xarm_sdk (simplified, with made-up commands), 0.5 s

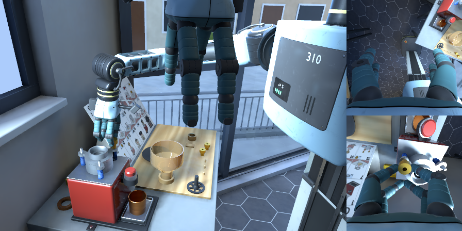R 535 -242 224, 10 -2 -99, 23 97 0, 20, tips 18 -17 131, 19 19 131, -19 5 127, -19 -7 127. L 383 152 506, 0 0 -100, 0 -100 0, 112, tips 19 66 131, 19 -66 131, -19 -66 131, -19 66 131. Base. Camera 460 435 605, -17 -89 -42, -99 17 3
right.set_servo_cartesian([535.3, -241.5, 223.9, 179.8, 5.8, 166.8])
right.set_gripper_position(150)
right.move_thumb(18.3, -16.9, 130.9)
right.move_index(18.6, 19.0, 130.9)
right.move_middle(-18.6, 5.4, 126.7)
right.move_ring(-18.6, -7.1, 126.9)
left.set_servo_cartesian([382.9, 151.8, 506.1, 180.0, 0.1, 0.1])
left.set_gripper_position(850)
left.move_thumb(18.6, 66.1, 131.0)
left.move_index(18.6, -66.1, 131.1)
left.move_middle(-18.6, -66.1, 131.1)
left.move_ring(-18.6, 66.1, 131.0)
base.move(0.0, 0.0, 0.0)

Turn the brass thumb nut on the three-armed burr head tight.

right.set_servo_cartesian([532.4, -246.9, 223.9, 179.8, 6.1, 147.0])
right.set_gripper_position(253)
right.move_thumb(18.6, -23.9, 131.0)
right.move_index(18.6, 25.1, 131.1)
right.move_middle(-18.6, 21.5, 130.2)
right.move_ring(-18.6, -22.0, 130.4)
left.set_servo_cartesian([382.7, 152.0, 506.1, 179.9, 0.0, 0.1])
base.move(-0.1, 0.0, 0.0)
